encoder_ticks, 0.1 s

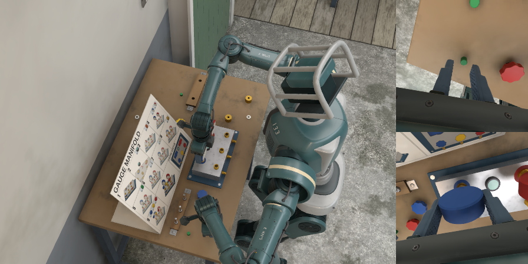R joints 97 5 -102 96 -84 78 -89, 376 62 106, 0 1 -100, 0 -100 -1, 65. L joints 101 87 -124 136 -100 76 -116, 256 320 38, -11 -3 -99, 26 -97 0, 28. Torso joints 385. Base. Camera 80 984 1784, 17 -51 -85, -95 -30 -1
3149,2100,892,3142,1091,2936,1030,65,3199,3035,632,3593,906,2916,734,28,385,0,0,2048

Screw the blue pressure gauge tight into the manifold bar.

3171,2092,863,3141,1111,2911,1255,55,3197,3033,630,3591,904,2914,734,28,386,0,0,2048
